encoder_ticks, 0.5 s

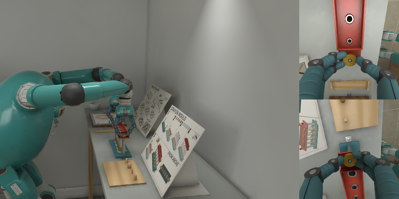R joints 101 84 -70 104 -80 90 47, 493 -306 944, 0 0 -100, -100 4 0, 18, tips 0 -19 145, 12 14 146, -12 19 147. L joints 120 27 -77 79 -81 90 -102, 481 -81 946, 0 -1 -100, -100 1 0, 20, tips 0 23 145, 12 -13 145, -12 -15 146. Torso joints 415. Camera 304 -1698 1392, 21 96 -19, 98 -21 4
3198,2998,1255,3236,1138,3072,2582,18,0,-19,145,12,14,146,-12,19,147,3415,2352,1177,2951,1131,3072,888,20,0,23,145,12,-13,145,-12,-15,146,415

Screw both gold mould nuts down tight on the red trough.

3200,2996,1256,3238,1138,3071,2589,3,0,11,129,12,-3,139,-12,-9,135,3435,2360,1151,2954,1151,3054,1149,28,0,27,145,12,-17,146,-12,-19,146,414
